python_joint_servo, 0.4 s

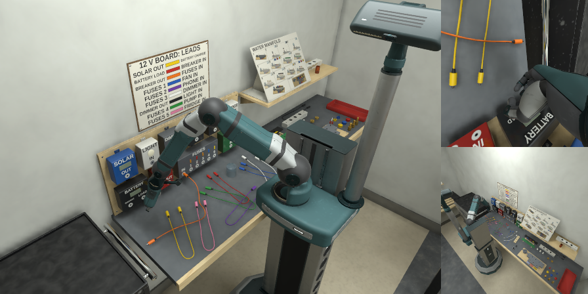R joints 60 51 98 8 -90, 322 -522 942, -36 -58 -73, 81 19 -55, 9, tips 18 30 106, 18 65 107, 6 44 74. Torso joints 777. Base. Camera 842 423 1951, -58 -58 -57, -70 71 0
arm.servo_j([1.048, 0.886, 1.710, 0.132, -1.575])
arm.gripper.move(0.009)
arm.move_thumb(0.018, 0.030, 0.106)
arm.move_index(0.018, 0.065, 0.107)
arm.move_middle(0.006, 0.044, 0.074)
torso.move(0.777)
base.move(0.000, 0.000, 0.000)

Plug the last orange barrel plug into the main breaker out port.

arm.servo_j([1.026, 0.894, 1.759, 0.009, -1.136])
arm.gripper.move(0.010)
arm.move_thumb(0.018, 0.029, 0.107)
arm.move_index(0.018, 0.064, 0.108)
